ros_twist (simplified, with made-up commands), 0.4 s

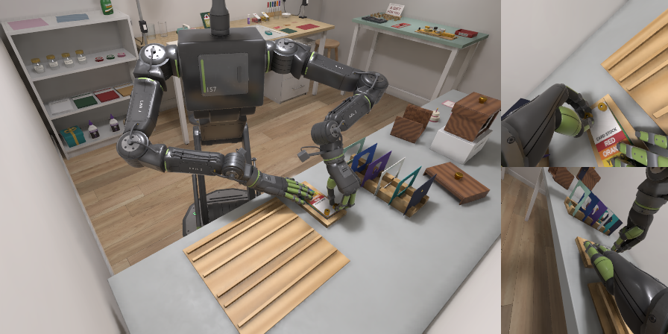R 405 136 -22, 4 23 -97, 13 96 23, 30, tips 56 104 75, 27 144 97, 4 154 101, -18 147 95, -40 121 88. L 498 286 36, -2 0 -100, -90 -43 2, 6, tips 19 -35 124, 23 -57 125, 5 -55 124, -10 -41 57, -22 -41 52. Base. Camera 1058 -84 683, -76 14 -63, 18 98 1

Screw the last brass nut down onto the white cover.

right_twist: {linear: {x: 0.000, y: 0.001, z: 0.000}, angular: {x: 0.00, y: 0.00, z: 0.00}}
right_gripper: {position: 0.015}
right_thumb: {thumb_x: 0.000, thumb_y: 0.000, thumb_z: 0.000}
right_index: {index_x: 0.000, index_y: 0.000, index_z: 0.000}
right_middle: {middle_x: 0.000, middle_y: 0.000, middle_z: 0.000}
right_ring: {ring_x: 0.000, ring_y: -0.003, ring_z: 0.004}
right_little: {little_x: 0.000, little_y: 0.000, little_z: 0.000}
left_twist: {linear: {x: 0.002, y: -0.002, z: -0.001}, angular: {x: -0.01, y: -0.01, z: -1.29}}
left_gripper: {position: 0.000}
left_thumb: {thumb_x: -0.003, thumb_y: -0.002, thumb_z: 0.000}
left_index: {index_x: 0.000, index_y: 0.000, index_z: 0.000}
left_middle: {middle_x: 0.000, middle_y: 0.000, middle_z: 0.000}
left_ring: {ring_x: -0.001, ring_y: -0.002, ring_z: -0.003}
left_little: {little_x: 0.000, little_y: 0.000, little_z: 0.000}
cmd_vel: {linear: {x: 0.000, y: 0.000}, angular: {z: 0.000}}
